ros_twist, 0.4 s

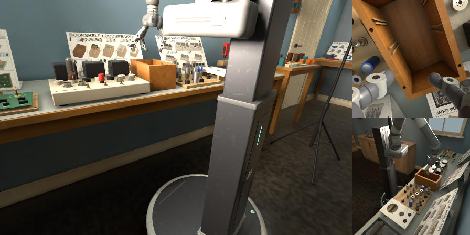R 523 -150 1021, 0 1 -100, 71 71 1, 55, tips 0 -40 175, 30 125 157, 0 38 178, -30 122 159. Base. Camera -289 625 1086, 57 -71 -41, -77 -64 4

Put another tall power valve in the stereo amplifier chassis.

twist: {linear: {x: -0.030, y: -0.239, z: -0.016}, angular: {x: -0.01, y: 0.01, z: -0.20}}
gripper: {position: 0.055}
thumb: {thumb_x: 0.000, thumb_y: 0.000, thumb_z: 0.000}
index: {index_x: 0.000, index_y: 0.000, index_z: 0.000}
middle: {middle_x: 0.000, middle_y: 0.000, middle_z: 0.000}
ring: {ring_x: 0.000, ring_y: 0.000, ring_z: 0.000}
cmd_vel: {linear: {x: 0.000, y: 0.000}, angular: {z: 0.000}}
